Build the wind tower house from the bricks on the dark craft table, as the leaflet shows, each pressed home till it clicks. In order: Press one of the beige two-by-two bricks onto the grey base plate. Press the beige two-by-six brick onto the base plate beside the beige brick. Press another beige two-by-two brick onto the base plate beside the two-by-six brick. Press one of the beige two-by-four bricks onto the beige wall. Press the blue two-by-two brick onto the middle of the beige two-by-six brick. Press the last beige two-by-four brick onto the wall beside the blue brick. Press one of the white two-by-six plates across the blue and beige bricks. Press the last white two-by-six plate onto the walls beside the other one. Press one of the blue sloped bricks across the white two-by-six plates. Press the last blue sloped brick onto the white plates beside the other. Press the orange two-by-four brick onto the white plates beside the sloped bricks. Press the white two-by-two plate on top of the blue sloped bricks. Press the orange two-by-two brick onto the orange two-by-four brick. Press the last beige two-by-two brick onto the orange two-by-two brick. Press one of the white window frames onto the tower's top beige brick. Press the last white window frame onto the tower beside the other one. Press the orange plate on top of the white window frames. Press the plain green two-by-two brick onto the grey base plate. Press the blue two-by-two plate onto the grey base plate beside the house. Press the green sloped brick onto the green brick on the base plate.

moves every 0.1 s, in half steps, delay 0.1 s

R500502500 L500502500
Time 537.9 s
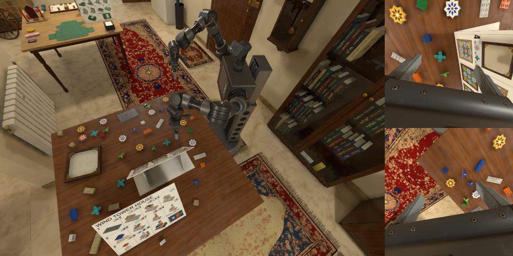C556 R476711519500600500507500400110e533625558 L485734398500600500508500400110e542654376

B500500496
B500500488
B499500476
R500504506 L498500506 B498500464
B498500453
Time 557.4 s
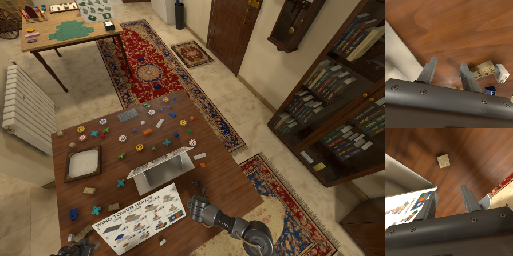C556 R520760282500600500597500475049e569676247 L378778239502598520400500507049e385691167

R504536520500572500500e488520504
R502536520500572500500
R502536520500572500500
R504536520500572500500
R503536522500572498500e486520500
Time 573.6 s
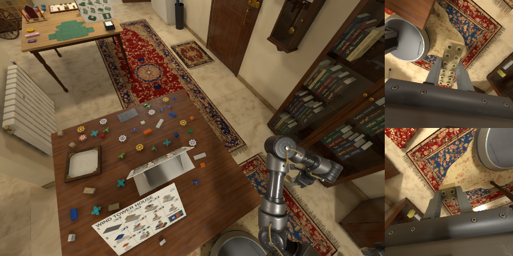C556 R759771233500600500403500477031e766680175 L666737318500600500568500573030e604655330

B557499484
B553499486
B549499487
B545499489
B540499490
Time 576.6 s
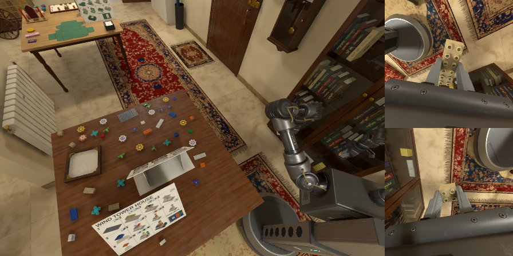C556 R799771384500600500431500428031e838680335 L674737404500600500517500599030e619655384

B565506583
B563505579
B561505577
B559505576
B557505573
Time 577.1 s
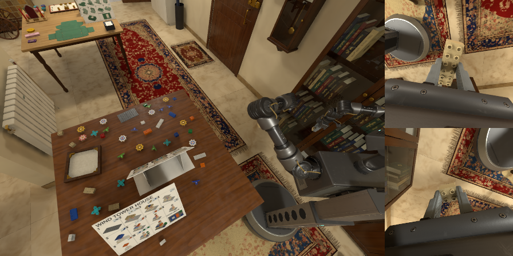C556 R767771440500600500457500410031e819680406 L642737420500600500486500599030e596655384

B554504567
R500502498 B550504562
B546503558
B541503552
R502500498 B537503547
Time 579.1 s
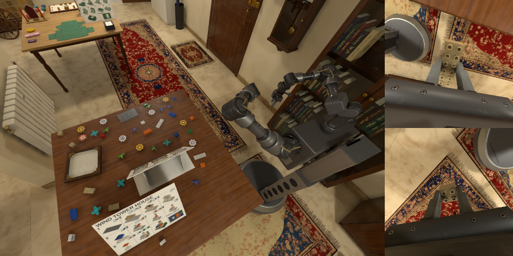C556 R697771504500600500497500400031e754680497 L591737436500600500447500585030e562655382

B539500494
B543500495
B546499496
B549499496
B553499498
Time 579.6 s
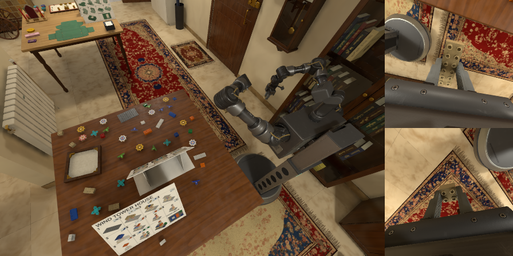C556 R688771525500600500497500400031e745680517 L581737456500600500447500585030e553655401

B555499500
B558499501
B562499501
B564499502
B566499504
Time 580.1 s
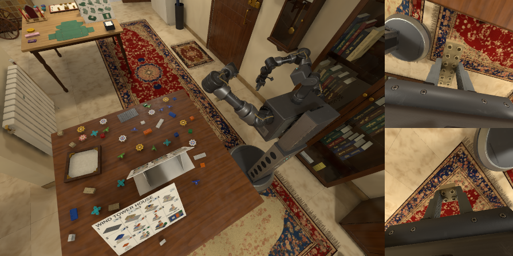C556 R673772556500600499498499400031e733679545 L568738486500600499446501584030e540654426

B567499505
B570499506
B572499505
B574500509
B575500508
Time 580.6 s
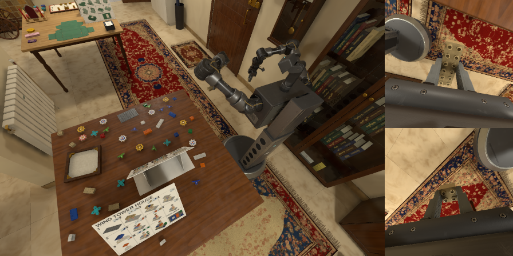C556 R657770586500600501500501400031e716680579 L552736515500600500445499583030e525655459

B574500506
B575500506
B576500507
B577500505
B578500508
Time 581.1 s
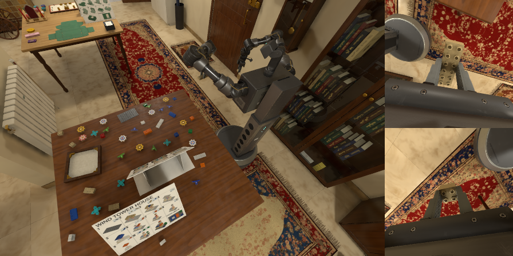C556 R639770619500600500501500400031e695680617 L535737547500600500443500582030e508655494

B576500507
B575500507
B575500506
B573500506
B574500505
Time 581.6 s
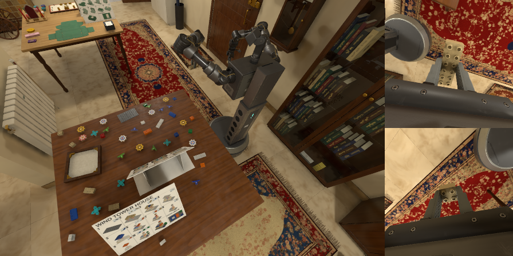C556 R616771658500600499504499400031e671681655 L514737582500600499441501581030e489655529

B571500506
B570500506
B567500506
B566500506
B564500505
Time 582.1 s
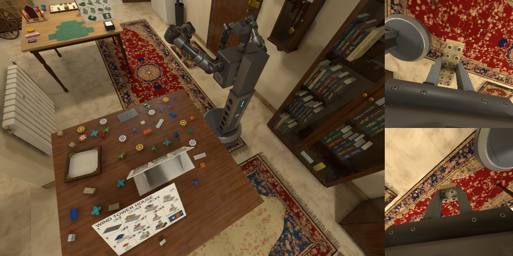C556 R594771693500600500506500400031e653680690 L494737616500600500440500580030e471655558

B562500505
B558500505
B556500505
B552500504
B550500504
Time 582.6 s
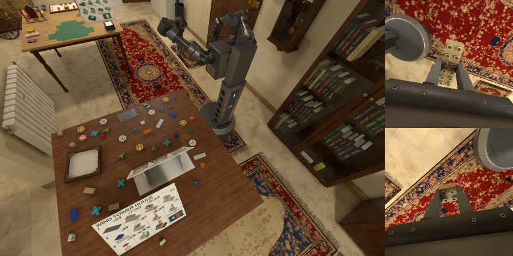C556 R576771721500600500507500400031e634680719 L477737642500600500438500579030e455655584

B546500504
B543500504
B539500503
B535500503
B532500503
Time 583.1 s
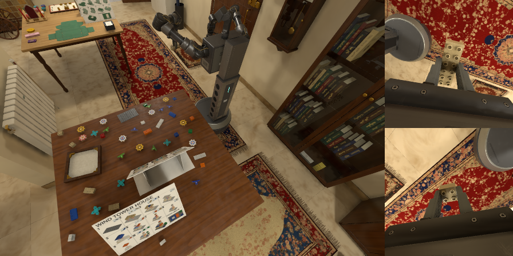C556 R563771741500600500509500400031e621680741 L465737661500600500437500578030e443655604

B528500502
B524500502
B520500501
B515500501
B511500500
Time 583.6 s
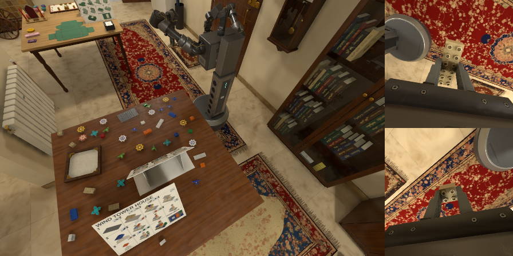C556 R555771752500600500509500400031e612680754 L458737671500600500437500577030e436655615

B507500499
B503500499
B503500503
B507500511
B512500521
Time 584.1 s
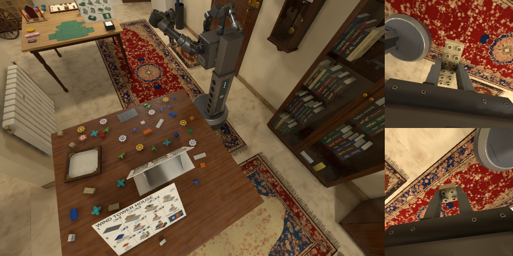C556 R552771755500600500510500401031e609680757 L456737673500600500436500577030e434655617

R496504502 B517501531
L496504500 B522501539
B526501546
R498502500 B530502554
B534502562
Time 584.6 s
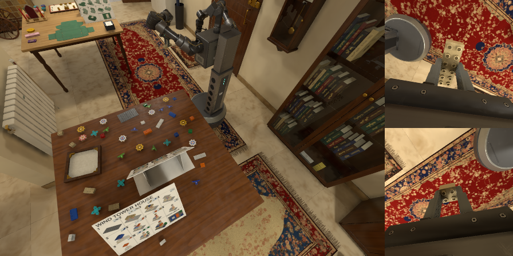C556 R531771759500600500522500402031e587680768 L445737666500600500428500569030e429655608

L498504498 B538503566
B541503570
R498502498 B543503575
B545504578
L500502498 B546504581
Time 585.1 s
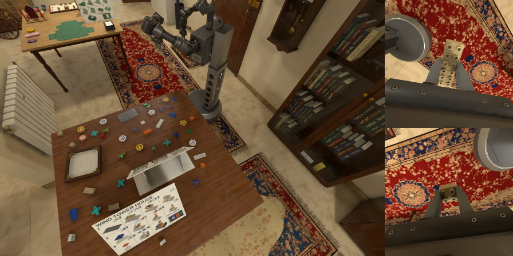C556 R478771758500600500548500412031e536680781 L422737645500600500411500546030e424655587

B547504581
B547504580
B547504581
B546504580
B544504576
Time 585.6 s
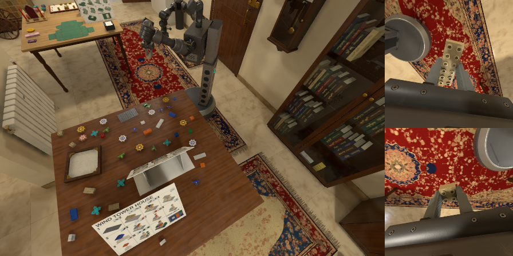C556 R429771743500600500571500429031e471680780 L407737618500600500402500519030e425655561

B543504574
B540503569
B537503562
B533502557
B530502551
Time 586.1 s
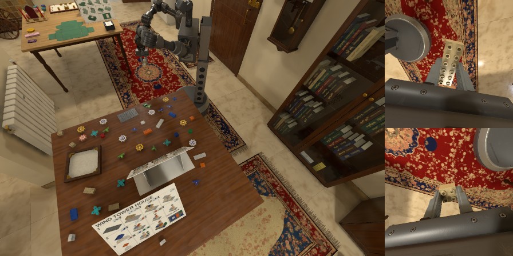C556 R383771712500600500588500453031e417680763 L398737587500600500401500490030e432655539

B525502544
R502502502 B521502537
B516501527
L502500504 B511501519
B506501512
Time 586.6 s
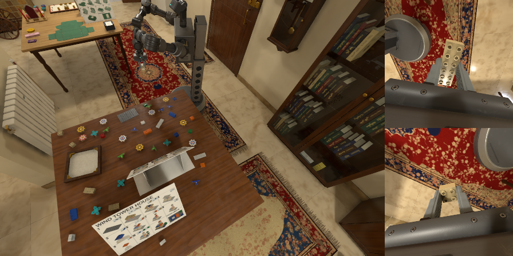C556 R365771694500600500594500466031e389680746 L397737571500600500403500476030e438655527

R502500504 L500500504
B504501505
B509501509
B516501512
B521501513
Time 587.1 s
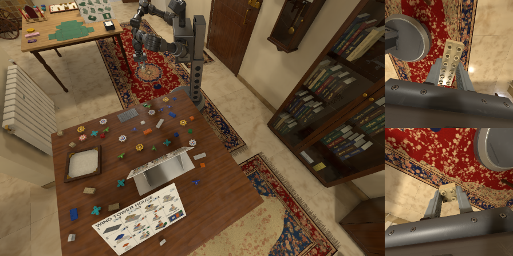C556 R361770690500600500595500469031e383680743 L397737568500600500404500473030e439655526

B527501515
B532501517
B537501521
R498504498 B542501524
B547501528
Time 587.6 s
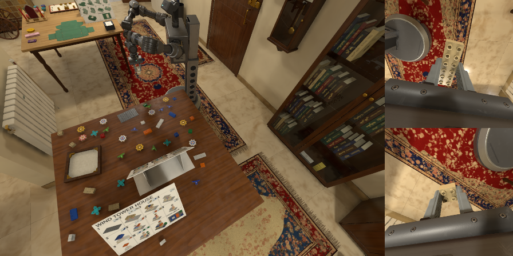C556 R345771677500600500597500477031e361680731 L390737559500600500406500465030e435655519

L500504498 B551502532
B554502535
B559502537
B562502539
B565502542
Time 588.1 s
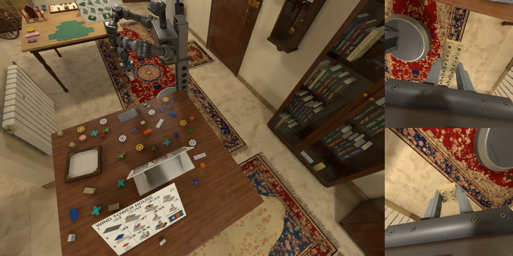C556 R313771647500600500600500492031e325680706 L376737537500600500413500451030e427655506

B567502544
R502500498 L502502498 B570502548
B572503550
B573503551
B573503551
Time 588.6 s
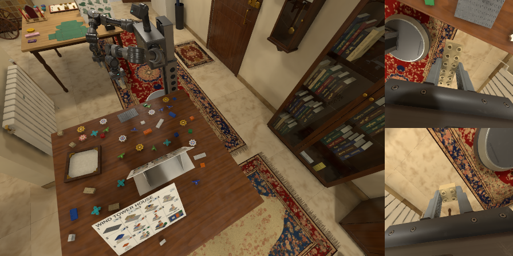C556 R281771605500600500599500510031e283680666 L363737508500600500423500436030e419655488

B574503552
B575503554
B575503554
B574503553
L502502500 B573503553
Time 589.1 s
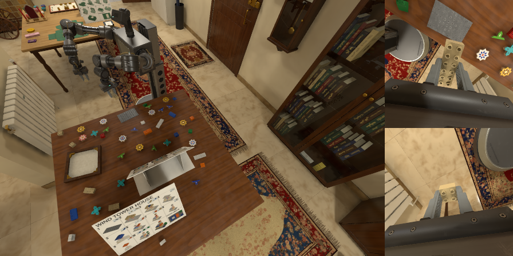C556 R256771555500600500596500529031e246680615 L355737476500600500437500422030e415655467

R502502500 B571503552
B569503550
B567503548
B564503546
B561503543
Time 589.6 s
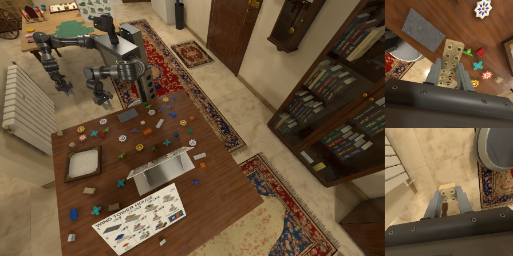C556 R242771503500600500588500547031e221680561 L355737445500600500453500412030e415655447

B557503540
R510496502 B553502536
B550502534
B544502532
L532502501 B539502529
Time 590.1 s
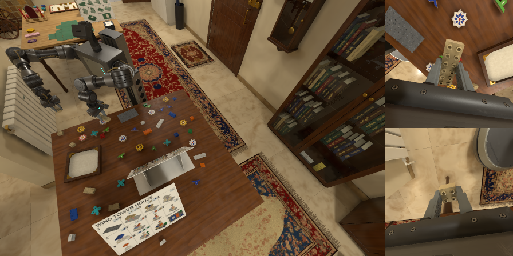C556 R236772462501600500581499559031e211679513 L355737421501600500466501406030e423657432

B534501522
B529501518
B525501516
R496504504 L496500500 B519501513
R504496506 B514501509
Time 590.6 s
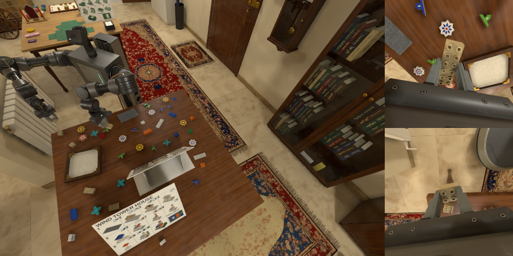C556 R239772439500600500576500565031e207678485 L361738407500600501474501403030e427657424

B508501507
hold
hold
hold
hold
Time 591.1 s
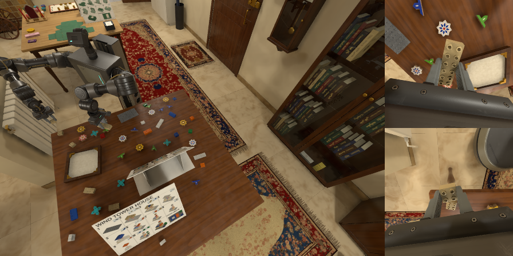C556 R237771436501600500575500566031e203679483 L360737406501600500475500403030e422654422

hold
hold
hold
hold
hold
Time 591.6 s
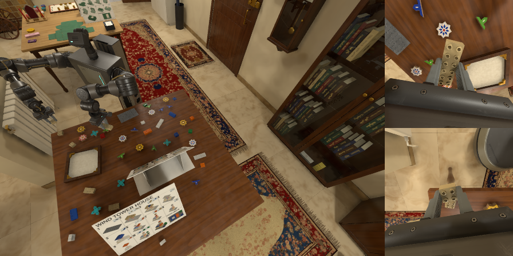C556 R239771435500600500575500567031e203679482 L362737406500600500475500403030e423654422

hold
hold
B500500501
B498500507
B495500517
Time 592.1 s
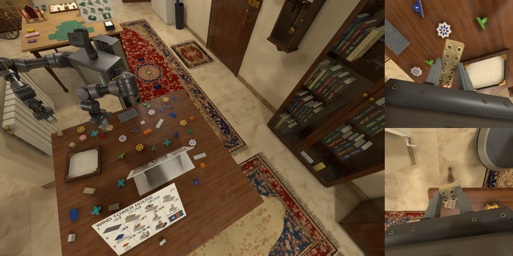C556 R239771435500600500574500567031e203679482 L362737405500600500475500403030e423654422

L504502504 B492500529
L506502502 B488500544
R516500498 L518508500 B484499557
B483499565
R536492493 L540514493 B483499572
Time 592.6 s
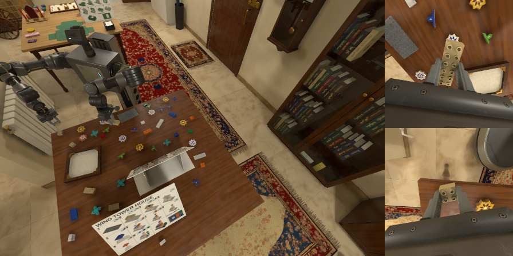C556 R251772430502600500566499575031e214678471 L376736416502600500487500401030e439656436

L520506496 B482499577
B480498581
L488494504 B478498585
B478498587
B477498588
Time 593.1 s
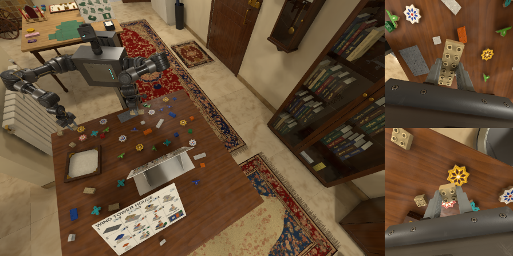C556 R285771422500600500546500589031e240678451 L410737439500600500511500401030e465657477

B477498587
B477498585
B478498582
B480498575
B482498568
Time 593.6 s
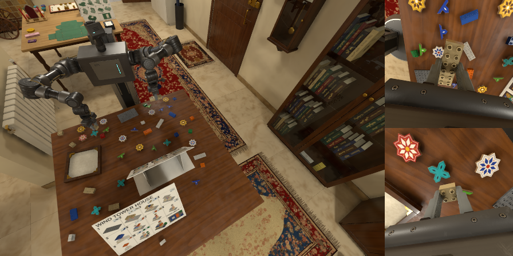C556 R328771425500600500515500599031e273678438 L441737481500600500543500410030e481657530

B484499559
B486499550
R502498506 B489499539
L500500500 B492499530
R492508492 B494499521
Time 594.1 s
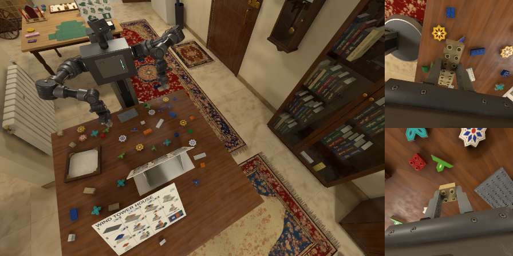C556 R351769434499600499497501600031e295678435 L453737509499600499558500419030e481657565

hold
R483518476 L483500472
R490510488
hold
hold
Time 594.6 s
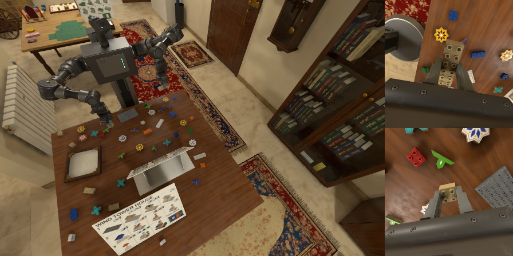C556 R351772432500600501495499600031e296681434 L452737509500600501560501420030e478655565

R506496508
L500502500
hold
hold
hold
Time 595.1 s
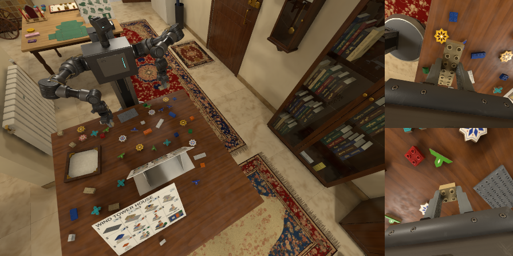C556 R352771433500600500494500600031e296680434 L452737510500600501560500420030e478655565

hold
R510502518500480500500 B500500500
R517504532500460500500
R525506549500442500500
R529504557500434500500
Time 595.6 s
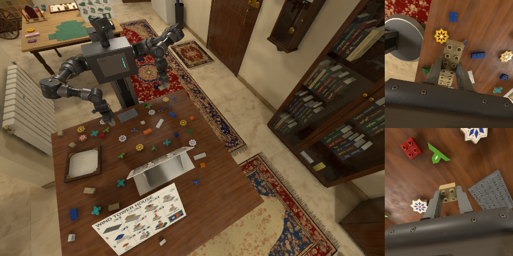C556 R354772437500600500477500597031e298680434 L453737510500600500560500420030e478655565

R531504561500428500500
R531504561500428500500e544482515
R531506561500426500500
R533506561500426500500
R533504561500426500500
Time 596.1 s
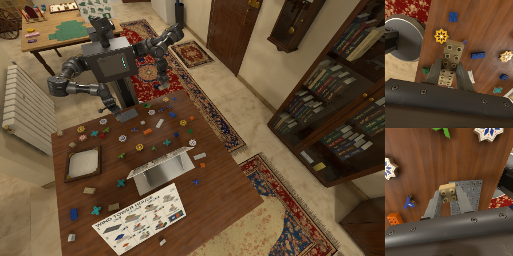C556 R362773451500600500424500565031e308678437 L453737510500600500560500420030e478655565

R533504561500428500500
R531506559500428500500
R531506559500428500500e549486525 L500502502
R531506561500428500500e549482527
R533504561500428500500
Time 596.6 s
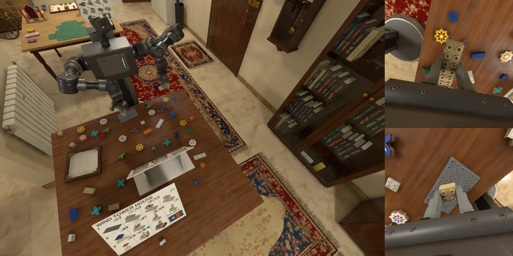C556 R370774466500600500400500507031e321677441 L453737510500600500560500420030e478655565

R533504561500428500500
R531508559500428500500
R527518553500436500500
R523530543500446500500
R513540526500468498500
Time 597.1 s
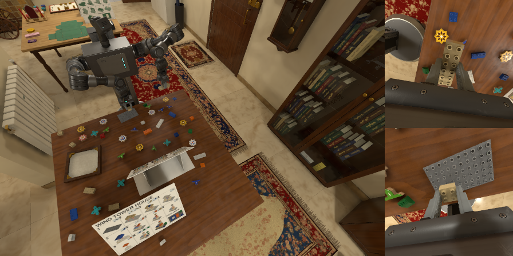C556 R376775479500600500411499454031e334676448 L453737510500600500560500420030e478655565

R506542512
R502530504
R502514502500500500500
hold
hold
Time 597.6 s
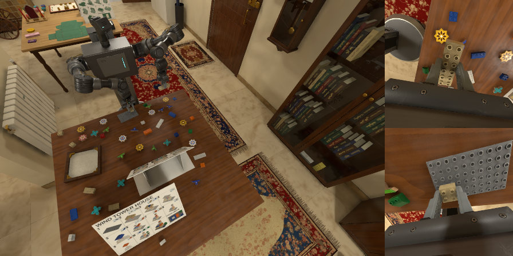C556 R378783482500600500419500441031e338682449 L452737510500600500560500420030e478655565

R500500502
hold
hold
R502500504
R502500504
